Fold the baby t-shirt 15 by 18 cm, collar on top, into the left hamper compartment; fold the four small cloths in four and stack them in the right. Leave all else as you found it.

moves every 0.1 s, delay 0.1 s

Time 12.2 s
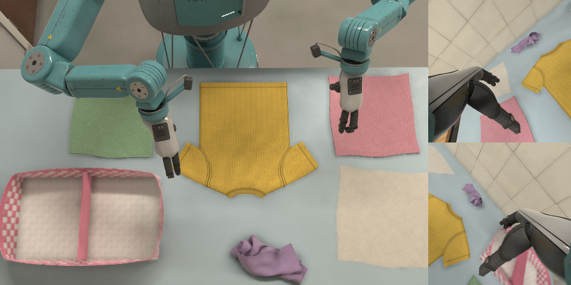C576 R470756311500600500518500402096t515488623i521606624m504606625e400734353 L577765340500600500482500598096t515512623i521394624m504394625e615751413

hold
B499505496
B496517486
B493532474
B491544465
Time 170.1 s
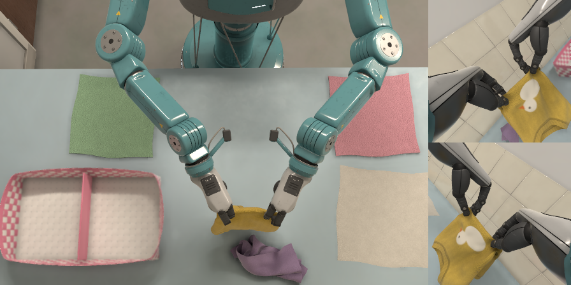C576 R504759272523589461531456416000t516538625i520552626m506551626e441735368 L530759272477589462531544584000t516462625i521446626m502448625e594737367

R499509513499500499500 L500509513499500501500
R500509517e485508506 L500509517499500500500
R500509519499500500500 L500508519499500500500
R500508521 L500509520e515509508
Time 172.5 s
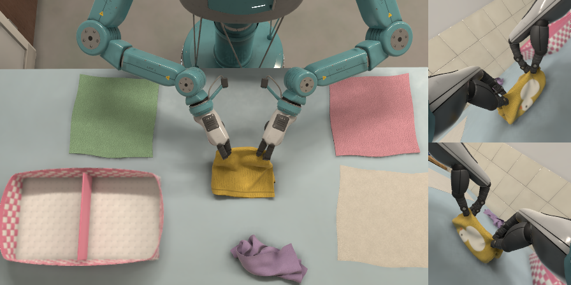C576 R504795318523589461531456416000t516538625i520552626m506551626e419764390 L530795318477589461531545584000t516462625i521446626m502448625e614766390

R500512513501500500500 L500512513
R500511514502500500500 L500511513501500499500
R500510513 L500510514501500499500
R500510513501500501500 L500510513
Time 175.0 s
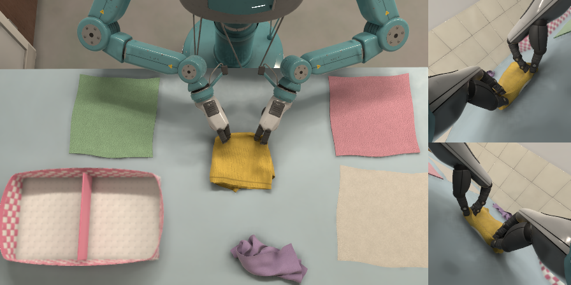C576 R504805332522591465531459414000t516538625i520552626m506551626e417770397 L529805332478591465531540586000t516462625i521446626m502448625e616772397

R501499500504500501500t500500497i501509500m498510499 L500499499504500499500t500500498i500495499m501491500
R501499500506500502500t499490499i500514500m498511499 L500499500506501498500t499510499i499488499m501488499e499491489
R500498499507500503500t499488500i500514500m499514500 L499498500507501497500t499512500i500488500m501487500
R500498499507500503500m499509500 L500497499507500497500t499512500i500491500
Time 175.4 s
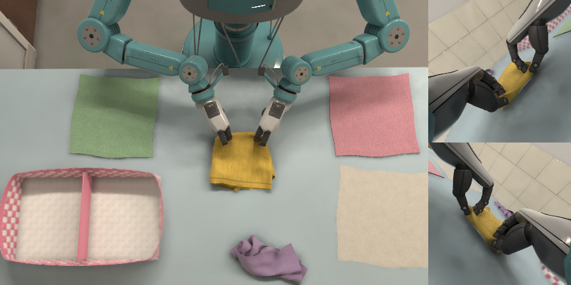C576 R504805332519594472532467411012t515534624i521562625m504561625e418767393 L529805332480594472533534588013t516467624i521438625m503439625e616769393

R500497499507500502500t500496500i500503500m500504500 L499497499506500498500t499504500i500497500m501497500
R500497499506500502500t500499500 L500497499506500498500i500501500
R500494499505500502500i500499500 L500494499505500499500m500501500
R500490499504500501500 L500490499504500499500t500499500
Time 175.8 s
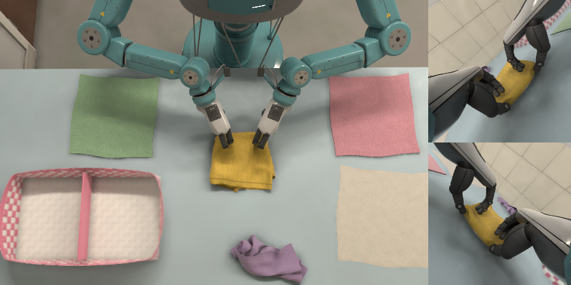C576 R504804332517597480533475409025t515527624i521567625m504567625e419765391 L529804332483596479533525591026t515474624i521433625m504433625e614768391

R500485500503500501500 L500485500503500499500t501495499i500502499m500501500
R500482499502500501500 L501482500502500499500t500499500i500500499
R500483499503500501500 L501483499503500499500i500499500
R499485498503500501500e500487491 L501486498503500499500t500502501
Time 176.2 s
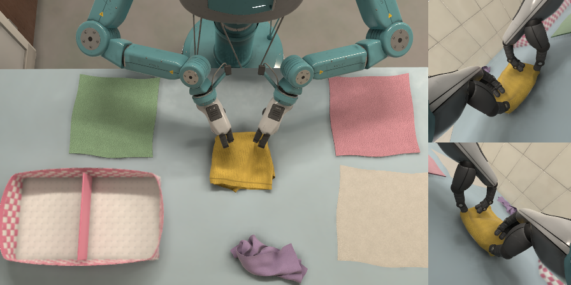C576 R504798332515598484533480408024t515527624i521566625m504567625e420762388 L530798332484597484534521592021t515471624i521435625m504434625e614764388

R498489496504500502500 L502489495504500498500
R497492493505500502500 L502491492505500498500
R497493488506500502500 L503493487506500498500m500499500
R496493483506500502500 L504494482506499497500e494486487
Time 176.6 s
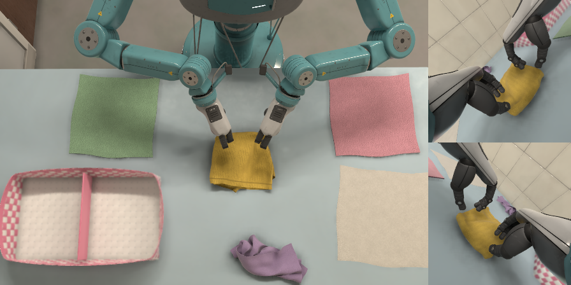C576 R503793330513599490534486407024t515527624i521566625m504567625e420757384 L530793330487599490534514593024t515473624i521433625m504434625e613761384

R495494478507501503500 L505494477507499497500
R495494475507501503500 L506494474507499497500
R494495474507501503500 L506494472507499497500
R494495474507501503500 L506495471507499497500
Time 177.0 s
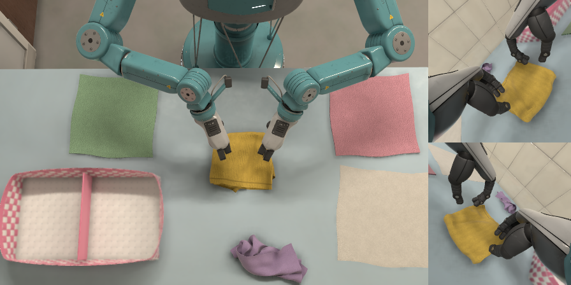C576 R501790320508600501533499406024t515527624i521566625m504567625e426751378 L533790319492600501533502594025t515473625i521433625m504433625e608753377

R494496474507501503500 L506496471507499497500
R495496475506501503500 L506496473506499498500
R496497478505501502500 L505497477505499498500
R496497482504501502500 L504497480504499498500
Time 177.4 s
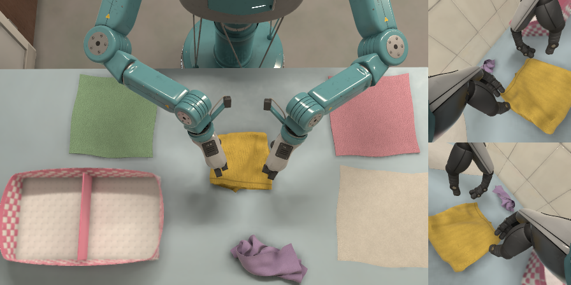C576 R498789310504599512532510406024t515527624i521566625m504567625e433746373 L536789308495599511532491594025t515473624i521433625m504433625e600749372

R497499487503501502500 L503498485503500498500
R498499491 L502499491502500499500
R499500496501500500500 L501499496
hold
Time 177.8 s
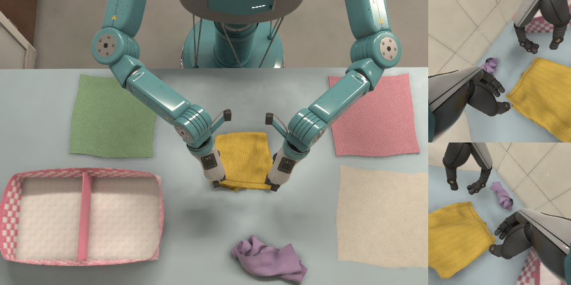C576 R497788305502599516530514406024t515527624i521566625m504567625e436744371 L537788303497599515532486594025t515473625i521433625m504433625e596746370

R500500500
hold
L500501499
R501502498 L498503497
R501504496501501500500 L496505495501500500500
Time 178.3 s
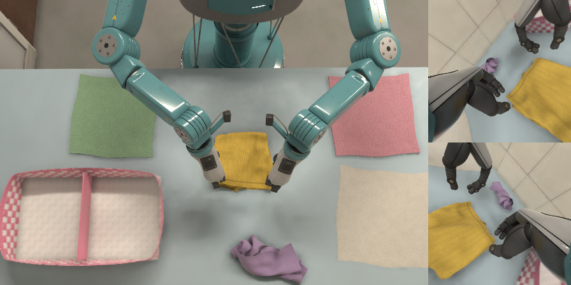C576 R497788305503599516530515406024t515527624i521566625m504567625e437744371 L537788302497599515531486594025t515473625i521433625m504433625e596746369

R502508493502503499500 L494509492502499501500
R503510490502504499500 L493512489503499501500
R504512490502504499500 L492515487503500501500
R504513490502503498500 L491515487503500501500
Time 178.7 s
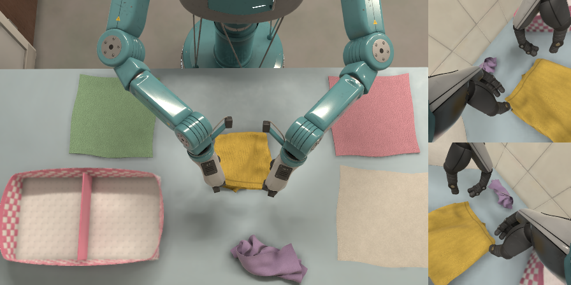C576 R498792302504598519527517405024t515527624i521566625m504567625e442745370 L534792298496598519531483594025t515473624i521433625m504433625e588746368

R503513492502503498500 L492514490502499501500
R501511494 L495513493501499501500
R502510497 L497512496
R501510499 L498511498
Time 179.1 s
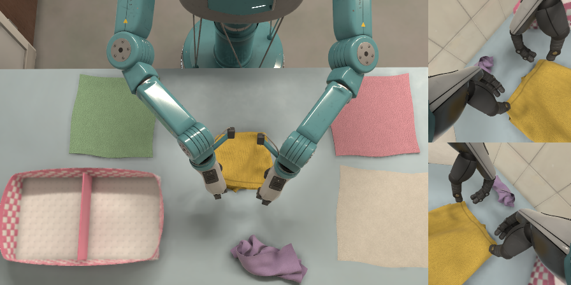C576 R499797299507598521524519405024t515527624i521566625m504567625e446746370 L531798295494597522530481593025t515473624i521433625m504433625e581747367

R501510499 L499511499
R501510499 L500511500
R501510500 L500510500
R500510500 L499509499
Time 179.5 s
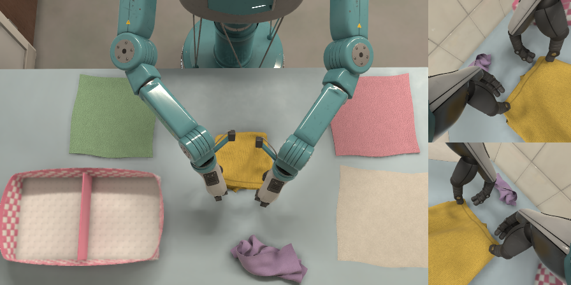C576 R500801298507598521524519405024t515527624i521566625m504567625e447748370 L531802294494597522530481593025t515473625i521433625m504433625e580748368

R500509500 L499508499
R500507500 L499507500
R500505500 L499505500
R500503500 L500504500
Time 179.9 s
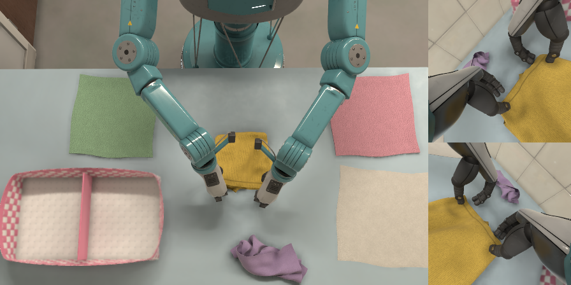C576 R500804298507598521524518405024t515527624i521566625m504567625e448749371 L530806294494597522530481593025t515473624i521433625m504433625e578749368

R500502500
hold
hold
hold
